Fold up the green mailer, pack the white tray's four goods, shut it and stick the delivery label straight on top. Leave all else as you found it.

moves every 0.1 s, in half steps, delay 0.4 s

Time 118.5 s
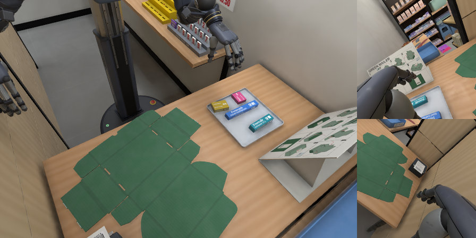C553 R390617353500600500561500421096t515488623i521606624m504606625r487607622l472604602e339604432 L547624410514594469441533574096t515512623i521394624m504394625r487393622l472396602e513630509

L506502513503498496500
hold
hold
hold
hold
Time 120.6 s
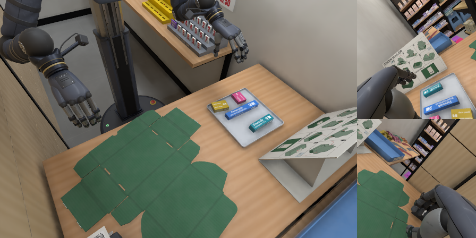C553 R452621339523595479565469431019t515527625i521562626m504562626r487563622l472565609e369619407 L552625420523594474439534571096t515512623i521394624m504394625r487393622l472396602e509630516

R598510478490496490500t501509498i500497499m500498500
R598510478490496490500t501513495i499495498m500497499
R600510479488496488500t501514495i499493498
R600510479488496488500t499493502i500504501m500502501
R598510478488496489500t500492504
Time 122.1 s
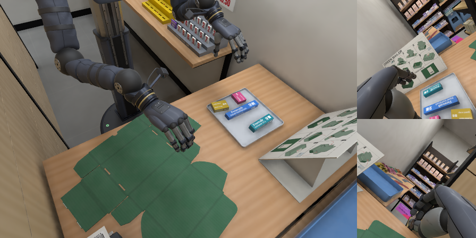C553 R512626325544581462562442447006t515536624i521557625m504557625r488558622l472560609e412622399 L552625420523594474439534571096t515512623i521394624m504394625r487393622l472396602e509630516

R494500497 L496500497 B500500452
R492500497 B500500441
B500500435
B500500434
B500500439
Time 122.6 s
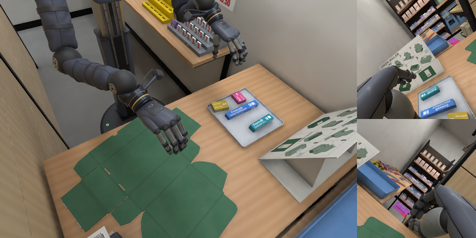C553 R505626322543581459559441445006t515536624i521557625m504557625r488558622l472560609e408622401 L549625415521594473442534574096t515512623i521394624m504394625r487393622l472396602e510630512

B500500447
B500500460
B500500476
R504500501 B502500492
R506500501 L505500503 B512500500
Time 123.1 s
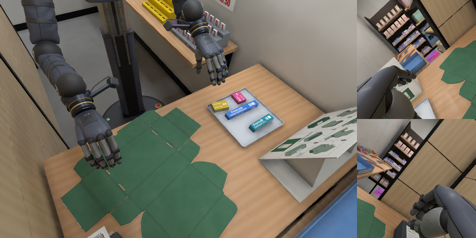C553 R463626310532581450544441432006t515536624i521557625m504557625r487558622l472560609e388622410 L528625389514594469462534586096t515512623i521394624m504394625r487393622l472396602e514630494

R506500499 L504500501 B528500502
B540500501
B544500500
B539500500
B526500500
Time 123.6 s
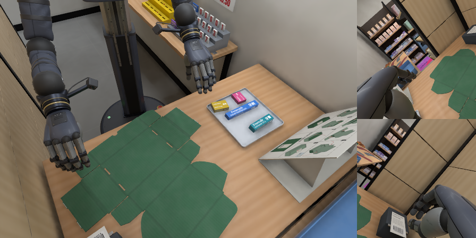C553 R449625307528581448538441429006t515536624i521557625m504557625r487558622l472560609e382622412 L520625381512594467469535588096t515512623i521394624m504394625r487393622l472396602e515630485

hold
hold
hold
hold
hold
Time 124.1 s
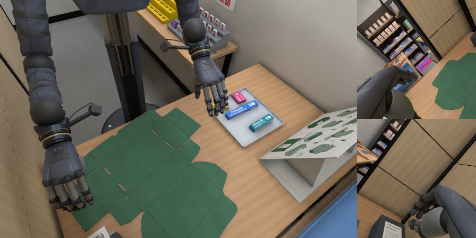C553 R456627284528581449539442428006t515536624i521557625m504557625r487558622l472560609e388622392 L527626358512594469469533589096t515512623i521394624m504394625r487393622l472396602e521630466

hold
hold
hold
hold
hold
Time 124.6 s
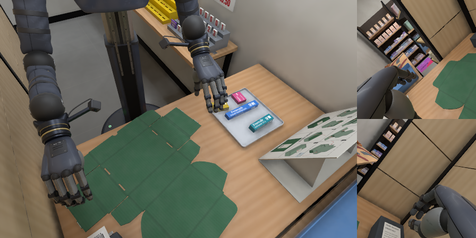C553 R455626287528581448539441429006t515536624i521557625m504557625r487558622l472560609e388622393 L526625361512594468469534589096t515512623i521394624m504394625r487393622l472396602e521630467

R501504496 L501504496
R502512498e500510500 L502512498e500510500
R500524502e500526500 L500524502e500526500
R498538502e500538500 L498536502e500538500
R500548500e500542502 L498546500e499542504
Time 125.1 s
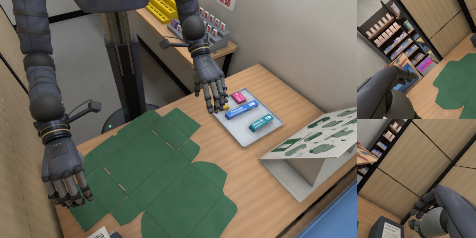C553 R455626287528581448539441429006t515536624i521557625m504557625r487558622l472560609e388622393 L527625361512594468469534589096t515512623i521394624m504394625r487393622l472396602e521630467

R500550498e500542502 L500552498e497542507
R500544500e500542502 L500544500e498540502
R500540502e500540500 L500540502e500540500
R500538502e500540500 L500538502e502540500
R500538500e500540500 L500540500e502540498
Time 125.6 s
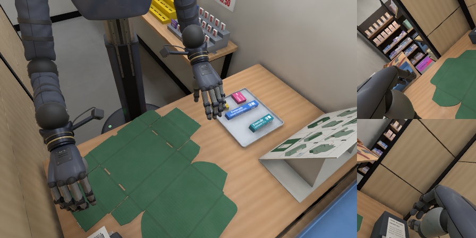C553 R455636287528581448539441429006t515536624i521557625m504557625r487558622l472560609e388632393 L526635361512594468469534589096t515512623i521394624m504394625r487393622l472396602e520640467

R500540500e500540500 L500540498e500540498
R500540500e500540500 L500538500e500540498
R500534500e500540498 L500532500e501540496
R498522500e499534496 L500522500e503536491
L500510500
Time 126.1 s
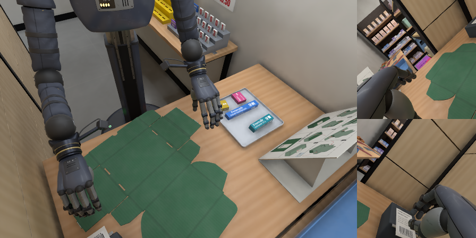C553 R455647287528581448539441429006t515536624i521557625m504557625r487558622l472560609e388643393 L527647361512594468469534589096t515512623i521394624m504394625r487393622l472396602e520651467

R500500500
hold
hold
hold
R498512500 L500512500t500495501i500504501m500505500r500505500l500503502
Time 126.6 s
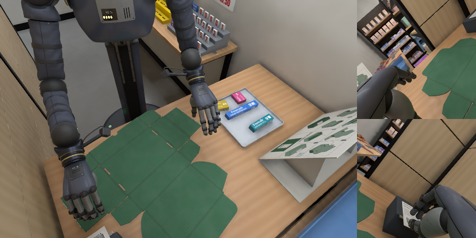C553 R455653287528581448539441429006t515536624i521557625m504557625r487558622l472560609e388650393 L527653361512594468469534589096t515512623i521394624m504394625r487393622l472396602e521658466

R494522501 L500522500t500489501i500512501m500512500r500512500l500509505
R492526503 L500524498t500488501i500514501m500512500r500512500
R494526503 L502524498t500487500i500511500m500512500r500512500l501509504
R494526501 L502526498t500488500i500511500m500512500r500512500l501510503
R494526501 L502526500t500488500i500511500m500512500r500512500l500510502
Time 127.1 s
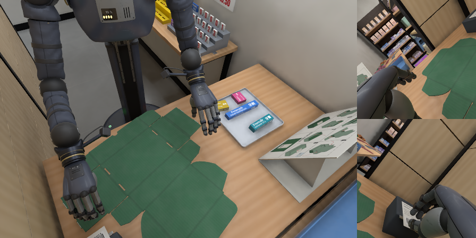C553 R455654287528581448539441429006t515536624i521557625m504557625r487558622l472560609e388650393 L527654361512594468469534589096t515511623i521396625m504395625r487395622l472396603e520658467

R494526503 L500526500t500488500i500511500m500512500r500512500l500512501
R494524503 L500524498t500489500i500512500m500512500r500512500l500512500
R494524503 L500524498t500491500i500507500m500511500r500510500l500511500
R494524503 L500524498t500498500i500506500m500505500r500505500l500504500
R494526501 L502524498t500498500m500503500r500503500l500503500
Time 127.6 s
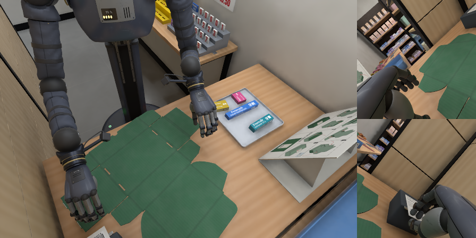C553 R453662287528581448539441429006t515536624i521557625m504557625r487558622l472560609e387651395 L527661361512594468469534589055t515489624i521418626m504418625r488417622l472415609e519658471

R494524501 L502524500t500500499m500501500
R496514503 L500514500t500494499i500504499m500503499
Lt500497500i500501500m500501500
R500500500 Lt500497500i500502500m500501500
Lt500500501i500499500m500499500
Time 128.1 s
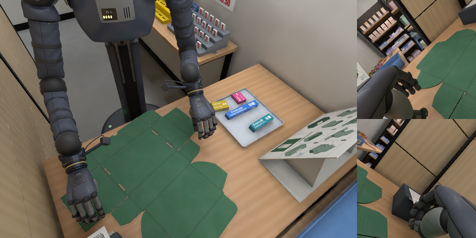C553 R451669288528581448539441429006t515536624i521557625m504557625r487558622l472560609e385652397 L527668360512594468469534589035t515479624i521429626m504429625r488429622l472427609e518658473

R502506498 L500506500i500499500m500499500
R510534490 L500534500
R518560485 L500560500
R515556491 L500556500
R506534499 L494536501
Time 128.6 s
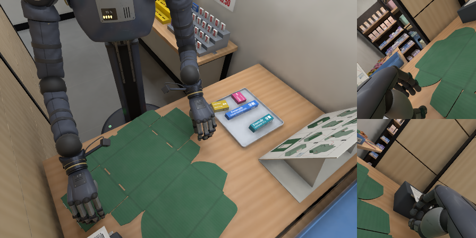C553 R451670288528581448539441429006t515536624i521557625m504557625r487558622l472560609e385652397 L527669360512594468469534589029t515476624i521431625m504431625r488430622l472428609e517658473

R502514510 L484514501
R499510518502500502500 L476510504t501502500e499500504
R490508522511500504500t500495501 L479508506e512498508
R480504526518500509500 L485506509t502506501e510498510
R469504532522500512500t500492502 L488506510t502508501e502498510
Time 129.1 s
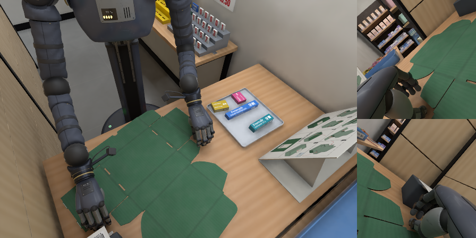C553 R454680286528581448538441429004t515538624i521557625m504557625r487558622l472560609e389651396 L527680360512594467469535588029t514475624i521431625m504430625r488430622l472428609e515658476

R460506538525500514500t500491502 L490506510t502509501
R458506540525500514500t500490503 L493506507t502510501
R460506540520500511500t499489503 Lt502511502
R462506539513500506500t499488503 L496506501t502512502
R463508541t498488503 Lt502512502
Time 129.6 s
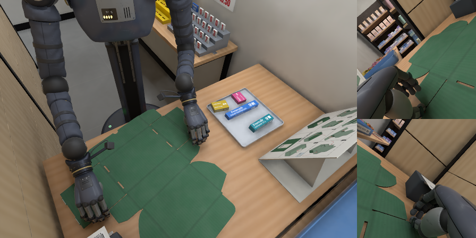C553 R449681294522588459542453422001t516541623i521557625m504557625r487558622l472560609e383653399 L522680362512594467469535588025t514471623i521431625m504430625r488430622l472428609e515658478

R463508541t498487503 L494506499t502513502
R464510539503500504500t498487503 Lt502513502
R476510525t498487503 Lt502513502
R492506510502498502500t497481502i500505500m500505500r500504500l500504500 L498504498502500502500t503518502i500495500m500495500r500495500l500495500
R501480506502498500500t497471501i500513500m500513500r500512500l499512500 L503484493505504503500t503526501i500489500m500489500r500490500l500490500
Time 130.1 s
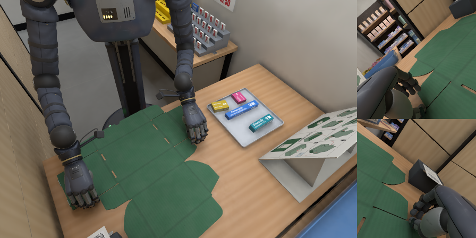C553 R439681304517593469544464418003t516540623i521557625m504557625r487558622l472560609e374653406 L521680362512594467469535588027t515473623i521431625m504430625r488430622l472428609e515658478

R506456511501498496500t498461498i500518500m500520500r500517500l500517500 L508464486507510503500t503526500m500491500r500491500
R510450525496496491500t499463495i500520500m500516500r500520500l499518501 L502464475511518504500t500515498l500495500
R512464545496494487500t501491498m500513500l501513500 L490474465515526505500t498494499
R514478567495494485500t501508501i500507500l501507499 L474484454516530507500t497488500
R515482585495494483500t501513502 L458488445516528507500t498489500
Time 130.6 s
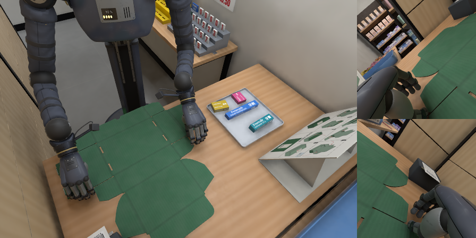C553 R436678309518594470545465418032t514519625i521566625m504566625r487566622l471568609e370653408 L521678361510595469470532590054t517492625i521423626m504422625r488422622l472420610e519658475

R515488595495494485500t501509501 L446490436515526505500t499494500
R516492601496494487500t500504500 L437492432515526505500
R514494603496494489500 L433494433513522506500
R512496603496494489500 L429496433511520506500
R512500603498496490500 L427496434509518505500e492470412
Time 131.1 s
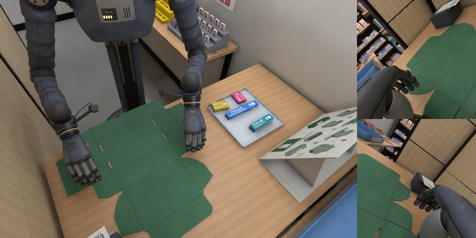C553 R440670323530589467544456421061t515506624i521582625m504583625r487583622l472585609e366655419 L516673351499598480490519598054t515490624i521420625m504420625r488420622l472417610e529655459

R511500596499496492500 L428496436509518505500e507458411
R509500559 L430498437509516505500e507448413
R503500520500498498500 L435500441507514505500e496450421
L461502462e492472455
L486500488
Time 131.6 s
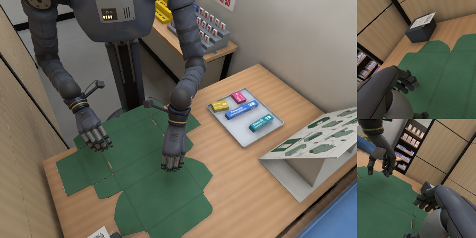C553 R444668354542584465542448425057t515510624i521583625m504583625r487583622l472585609e362652451 L494671331492600495512506599052t515487624i521420625m504420625r488420622l472417610e526647427

hold
L503500504500500500500
hold
R500502498
hold
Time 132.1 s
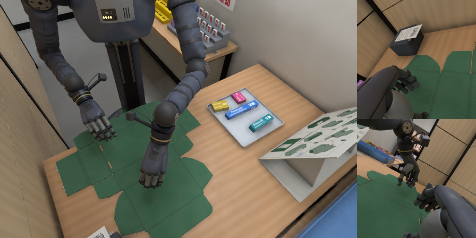C553 R445668359544583465542447426057t515510624i521583625m504583625r487583622l472585609e361651453 L483671321489599500520502598052t515487624i521420625m504420625r488420622l472417610e525640417

hold
B496500500
B483500500
L498498502 B468500500
B456500500
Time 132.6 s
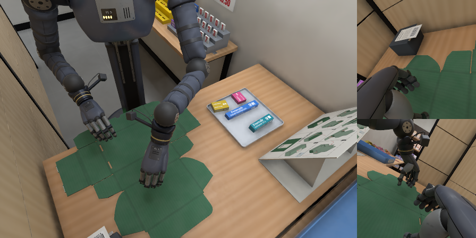C553 R445668359544583465542447426057t515510624i521583625m504583625r487583622l472585609e361651453 L483671321489599501520501598052t515487624i521420625m504420625r488420622l472417610e525640417

B452500500
B456500500
B468500500
B484500500
hold
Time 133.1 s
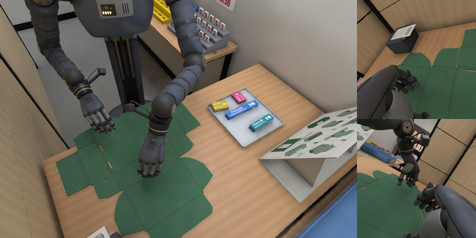C553 R441668374544583466542447426057t515510624i521583625m504583625r487583622l472585609e356651470 L479671336489599501520501598052t515487624i521420625m504420625r488420622l472417610e520640434

hold
hold
hold
hold
hold
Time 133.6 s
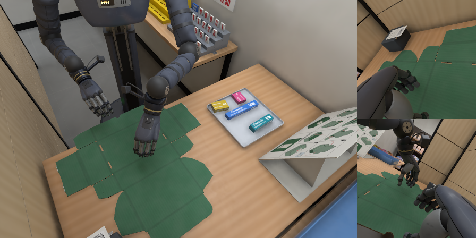C553 R437668385544583465542447426057t515510624i521583625m504583625r487583622l472585609e353651478 L476671347489599501520502598052t515487624i521420625m504420625r488420622l472417610e518640442

hold
R497536509493500497500 L494534511500498500500
R493570518486498492500 L488564524
R495572515484498491500 L492556522
R504556501484500491500 L497532509
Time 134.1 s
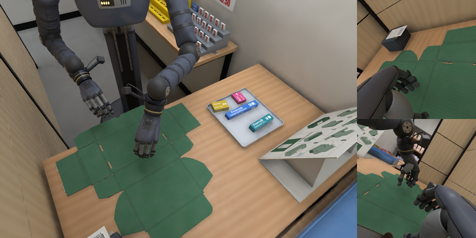C553 R437668385544583465542447426057t515510624i521583625m504583625r487583622l472585609e353651478 L476671347489599501520501598052t515487624i521420625m504420625r488420622l472417610e518640442

R525534471 L498522502
R540512448t500501500i500499500r500498500l500498500 L500524502
R531478456507502505500t500506500i500497500m500499500 L500526502
R516450475516506507500t500504500i500496500m500497500r500497500l500496500 Lt502499501m500499501
R512438476521506506500t500501500i500489500m500488500r500490500l500489500 Lt502498501m500498501
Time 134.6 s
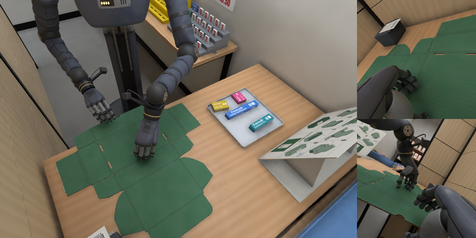C553 R437682387549576457539437433057t515510624i521583625m504583625r487583622l472585609e352650482 L474681350489599500519502598052t514488624i521420625m504420625r488420622l472417610e516644447

R518438466528502507500t500501500i500493500m500491500r500493500l500495500 Lt502497501
R526446455532498507500t501509500i500499500m500502500r500497500
R533458445529496505500t502518499i500500499m500505500 Lt503498501
R535476443527494501500t502525497i500496499m500501499 Lm500498501
R536492441524494498500m500498499e523498398
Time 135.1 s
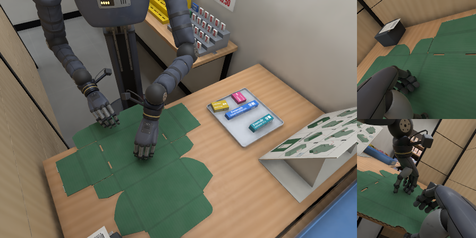C553 R444675378545581462539444427053t514509624i521577625m504578625r487578622l472579609e362655474 L474681351490599500519502598052t514487624i521420625m504420625r488420622l472417610e516643446

R538512438522494498500t503522496i500492499m500494499r500496500l500496500e509490401 L501526504
R534522441518494497500i500493499m500494499r500494500l500494500e512488417
R519518460510498498500t501508499i500497500m500495500r500494500l500494500e510492454 Lt504498500
R506508489504500501500t500498501i500503501m500499501l500496500e504498487
R498498525507498507500t499500501i500501501m500498501r500496500l500496500 Lt504498500
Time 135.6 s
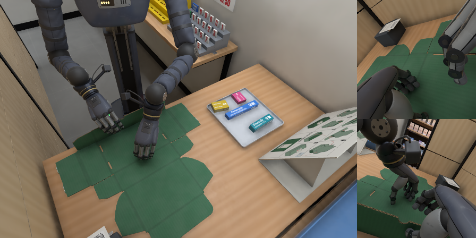C553 R453667365544589488544467416036t514522623i521570624m504576624r487575622l472577609e370658444 L474681350490600500519502598052t514487625i521420625m504420625r488420622l472417610e516643446

R496496556513494514500t500502500i500498500m500498500r500496500l500496500
R496502568512494520500t500501500i500498500
R498510569508492523500t500502500i500498500m500498500r500497500l500497500 L501522504t504498500
R504516554506492523500t500502500 L501500504t505498500
R506516535504494524500t500504500i500498500m500498500 L503472504
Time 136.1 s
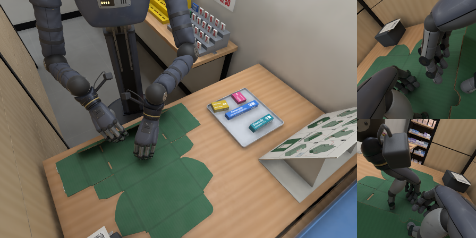C553 R456669362543590497547475415026t516528623i521567625m504571625r487568622l472570609e371657438 L474681350490599500519502598052t514487624i521420625m504420625r488420622l472417610e516644446

R505508517501496516500t500505499i500497500m500498500r500499500l501499500 L516442509t500501500e530486499
Rt500506499i500496500m500497500r500498500l501498500 L532426521t497501500m500501500e547480502
Rt500506498i500496499m500497499r500498500l500497500 L544426533m500501499e551482511
Rt501507498i500496499m500496499r500497500l500497500 L549434534t498501500m500501499
Rt501507498i500496499 L532462521
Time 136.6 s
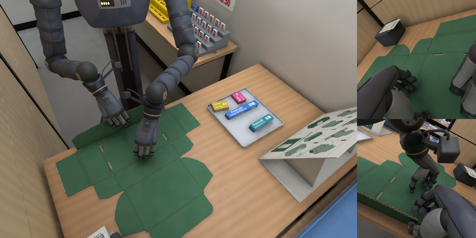C553 R456672378522597506556492417019t515531623i521563624m504567625r487563622l472565609e373658441 L474677351490599501519501598051t519485624i521420625m504418626r488420622l472417610e519643446

Rt501506499m500497500 L511488506
Rt500506499i500497499m500497500r500498500l500498500
Rt500506498i500496499m500497500
R498500502t500507498i500494499m500497500r500497500l500498500 L503498504502498502500
R489502516t501508497i499493498m500497499r500496498l500498500 L514486524508492511500
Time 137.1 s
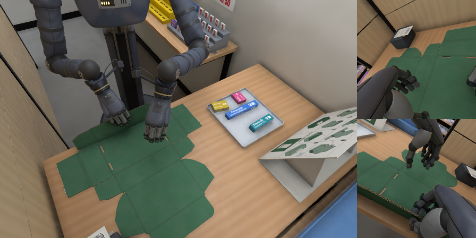C553 R456672378521598506556493418005t516540621i521557623m504562624r487560622l473562609e372657440 L484662358489599500519502598052t515487624i521420625m504419625r488420622l472417610e529640449

R477502530500498500500t501509497i499492498m500497499r500496498l500498500 L528474546514484522500
R472500539502496500500t501511496l500498500 L536470555517480527500
R472498539l500498500 L536474553519480527500
R472500537500498500500t501512495i500492497m500498500r501498500l500498500 L537480546519480527500
R472502535 L536484542519480527500
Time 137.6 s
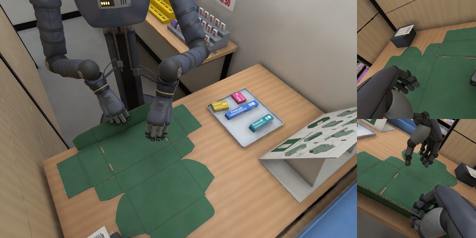C553 R454672380521598506556493418001t516541621i521556624m504558624r487558622l472559609e369657443 L486659361484599504515499599052t515487624i521420625m504419625r488420622l472417610e531640452

R472500537500496502500t501513495i500491497 L534488541519482527500
R474500535m500498499l500499500 L533490539519482527500
R483500521m500497499r500498499 L533494535519480527500
L532496531519480527500
L531500527519482527500
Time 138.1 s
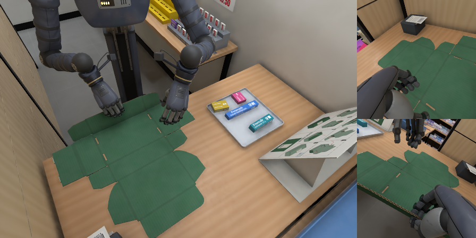C553 R447672390521598506558493419000t516541622i521556624m504557624r488557622l472556609e362657450 L494653374459590514499485599052t515487624i521420625m504419625r488420622l472417610e536641461

Rt502514495i499490497l500499500 L531502525519482525500
L529502525519480525500
L526502522517480527500
Rt502516494i499489496m500497500r500499500 L526506518513478528500
R500502500 L525512516511476527500
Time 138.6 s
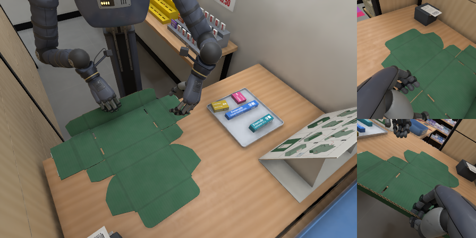C553 R443672395520598507559493420000t516541622i521555625m504557624r488557622l472555609e357655454 L502651384435573518488466593052t515487624i521420625m504419625r488420622l472417610e539643470

L525522514507474525500
L524530510502474524500
L525540506502472524500
L527548503502472524500
L524554500502472524500
